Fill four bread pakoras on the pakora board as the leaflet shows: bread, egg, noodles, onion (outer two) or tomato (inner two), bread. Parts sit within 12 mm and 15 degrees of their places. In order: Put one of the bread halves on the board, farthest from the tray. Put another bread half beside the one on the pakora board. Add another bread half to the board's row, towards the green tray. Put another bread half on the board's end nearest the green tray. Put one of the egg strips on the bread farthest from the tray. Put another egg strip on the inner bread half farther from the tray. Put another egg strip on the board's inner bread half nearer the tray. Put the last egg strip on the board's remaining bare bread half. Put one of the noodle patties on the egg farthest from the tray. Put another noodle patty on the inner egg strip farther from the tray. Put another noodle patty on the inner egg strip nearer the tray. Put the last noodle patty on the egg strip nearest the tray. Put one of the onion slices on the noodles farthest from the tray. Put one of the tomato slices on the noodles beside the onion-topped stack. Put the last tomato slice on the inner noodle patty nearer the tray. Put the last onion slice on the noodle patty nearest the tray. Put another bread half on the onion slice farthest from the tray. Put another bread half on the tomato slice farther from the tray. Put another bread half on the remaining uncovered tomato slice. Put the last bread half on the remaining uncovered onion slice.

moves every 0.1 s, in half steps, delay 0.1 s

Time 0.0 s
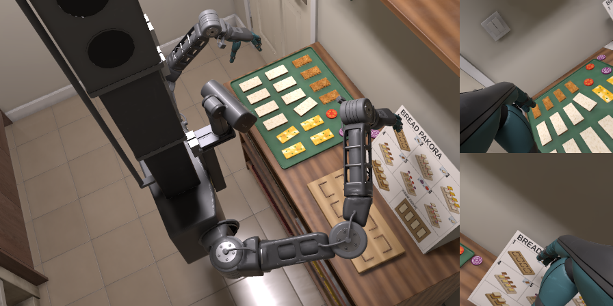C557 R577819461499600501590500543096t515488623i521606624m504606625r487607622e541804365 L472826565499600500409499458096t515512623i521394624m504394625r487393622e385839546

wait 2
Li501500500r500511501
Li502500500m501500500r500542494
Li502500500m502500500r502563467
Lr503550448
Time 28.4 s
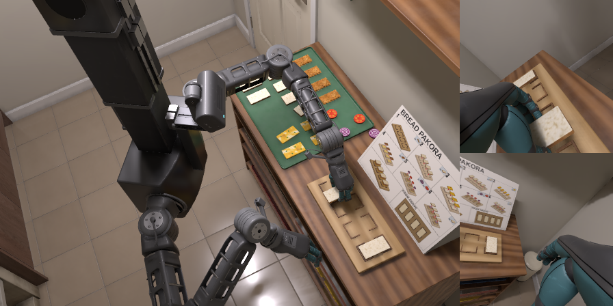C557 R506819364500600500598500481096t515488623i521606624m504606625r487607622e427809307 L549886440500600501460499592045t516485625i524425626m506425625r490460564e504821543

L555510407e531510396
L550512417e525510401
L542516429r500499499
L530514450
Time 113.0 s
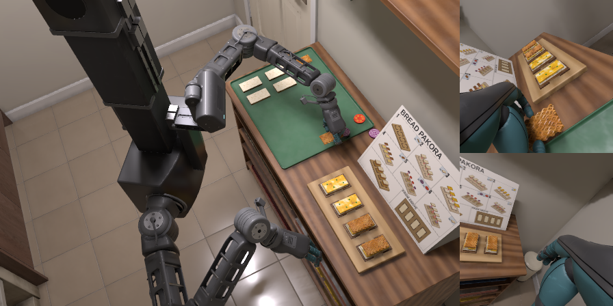C557 R506819364500600500598500481096t515488623i521606624m504606625r487607622e427809307 L549885495499600502459497591025t516480606i516426607m507455565r490458558e475823575

L513502382
L512504380e569514440
L514504379
L515506381500502500500
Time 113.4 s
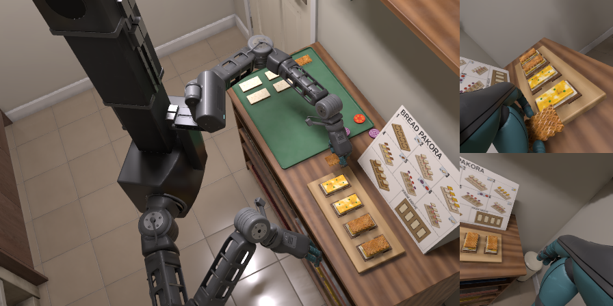C557 R506819364500600500598500481096t515488623i521606624m504606625r487607622e427809307 L551885474499600502460498592025t516480606i516426607m507455565r490458558e485827566

L514508384
L513510386
L513512393
L512516406e538510426
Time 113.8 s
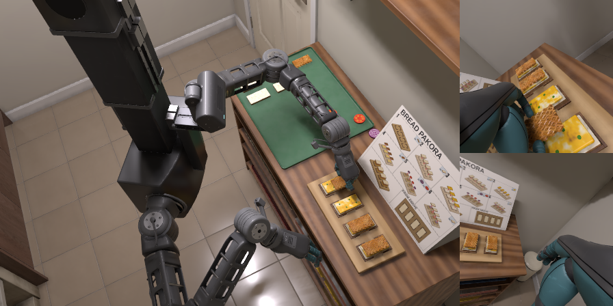C557 R506819364500600500598500481096t515488623i521606624m504606625r487607622e427809307 L554887450499600502461497592025t516480606i516426607m507455565r490458558e498830550

L508518424e528508438
L507522444499502498500e518510452
L504524464e510514469
L503522484e504510483
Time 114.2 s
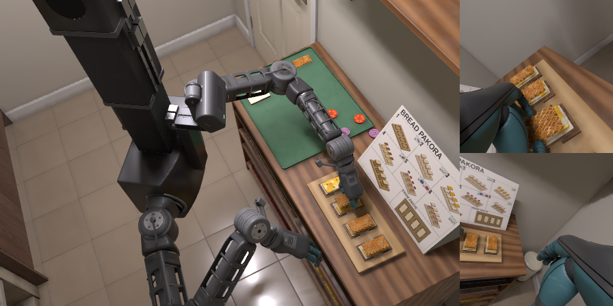C557 R506819364500600500598500481096t515488623i521606624m504606625r487607622e427809307 L556892435499600502462498592025t516480606i516426607m507455565r490458558e505833535

L500514496
L500508500
L500502500
hold
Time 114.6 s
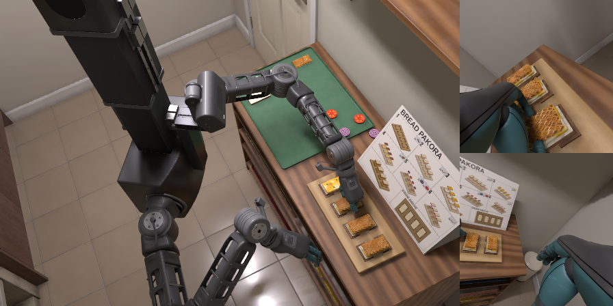C557 R506819364500600500598500481096t515488623i521606624m504606625r487607622e427809307 L556894434499600502462498592025t516480606i516426607m507455565r490458558e505834534

hold
Lt500498500i500502500
Lt501500500i500501500
Lt498502501i500498500
Lt499504502i499496501
Lt498506505i499494505m500501502r500501502
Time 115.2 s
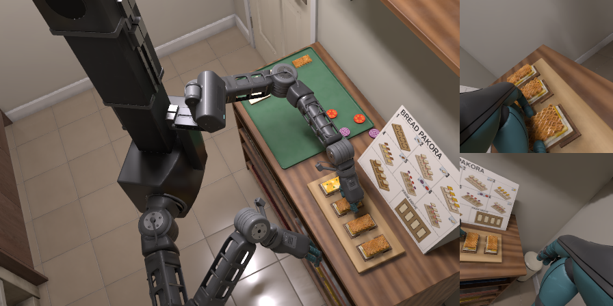C557 R506819364500600500598500481096t515488623i521606624m504606625r487607622e427809307 L556894434500600502462498592027t515482607i516424607m507455565r490458558e505834534

Lt500505504m500501505r500501505
Lt500503502m500501507r500501506
Lm500500506r500501505
L500498500m500500504r500501503
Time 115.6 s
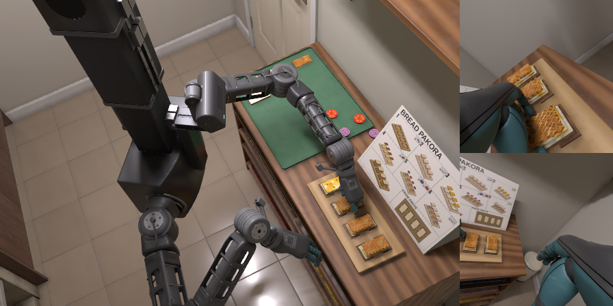C557 R506819364500600500598500481096t515488623i521606624m504606625r487607622e427809307 L556894434500600502462498592035t515487611i515419612m507456569r490459562e505834534

L500496500r500500502
L500490500m500500501
L500480500
L500468504m500500501
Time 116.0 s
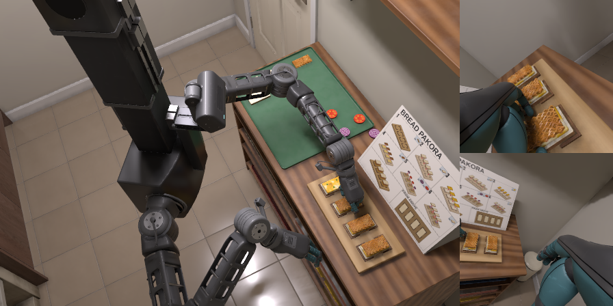C557 R506819364500600500598500481096t515488623i521606624m504606625r487607622e427809307 L556892434500600502462498592035t515487611i515419612m507456573r490460566e505833535

L499456509
L498456518
L497468527
L497484525
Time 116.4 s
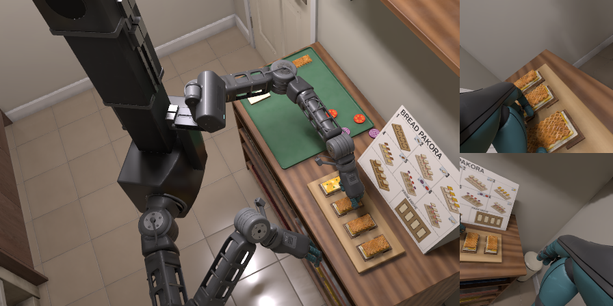C557 R506819364500600501598500481096t515488623i521606624m504606625r487607622e427809307 L556884437500600502461498592035t515487611i515419612m507456574r490460566e505830538

L497496514
hold
hold
L500500500
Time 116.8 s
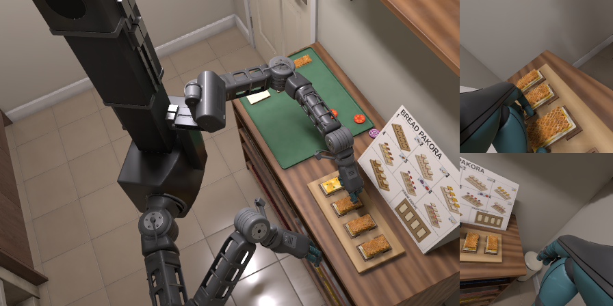C557 R506819364500600501598500481096t515488623i521606624m504606625r487607622e427809307 L555883439500600502462498592035t515487611i515419612m507456574r490460566e504830540

hold
Lt501502503i500497504m499500504
Lt502508509i502489510m499498520
Lt500516512i503481511m498478542
Lt499520508i507482507m500445544
